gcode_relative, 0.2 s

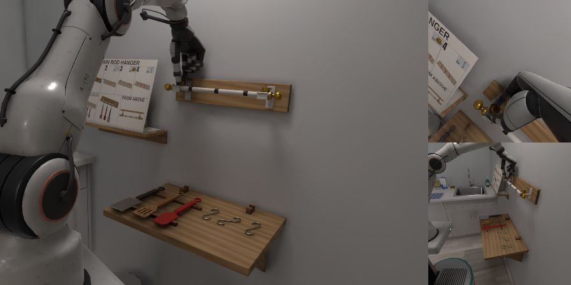R 675 371 462, 0 0 -100, 92 38 0, 7, tips 23 46 177, 22 86 178, 9 63 98, -14 59 88, -30 58 79. Base. Camera -42 -453 448, 73 65 -20, 67 -74 7

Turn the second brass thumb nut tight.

G91 G1 X0.0 Y0.0 Z0.0 A0.0 B0.0 C0.0 S10.1
M100 (thumb) -3.2 -21.5 5.1
M100 (index) -2.1 20.1 4.9
